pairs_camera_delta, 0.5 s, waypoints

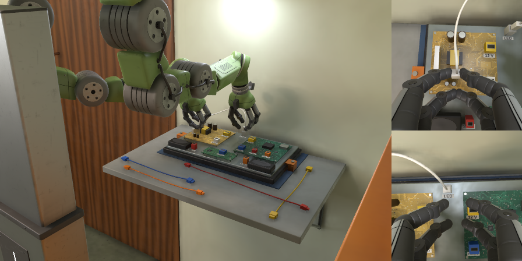R 185 -24 1413, 17 79 59, 83 21 -51, 25, tips 19 -19 145, 18 22 146, -18 15 146, -18 -15 146. L 14 -28 1425, 25 69 68, 84 20 -51, 6, tips 18 9 145, 18 -13 145, -18 -4 145, -18 4 145. Base. Camera 618, 0 -93 -38

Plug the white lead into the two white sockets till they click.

R: position x=+47 y=-23 z=-94 rotation rx=-0.3 ry=+0.0 rz=+0.3 grip=+4 thumb thumb_x=+0 thumb_y=-4 thumb_z=+1 index index_x=+0 index_y=+1 index_z=+0 middle middle_x=+0 middle_y=+7 middle_z=+0 ring ring_x=+0 ring_y=-7 ring_z=+0 | L: position x=+43 y=+33 z=-59 rotation rx=+0.1 ry=+0.5 rz=+0.3 grip=-6 thumb thumb_x=+0 thumb_y=-40 thumb_z=-31 index index_x=+0 index_y=+54 index_z=-52 middle middle_x=+0 middle_y=+49 middle_z=-52 ring ring_x=+0 ring_y=-49 ring_z=-52 | base forward=+0 left=+0 turn_left=+0.0
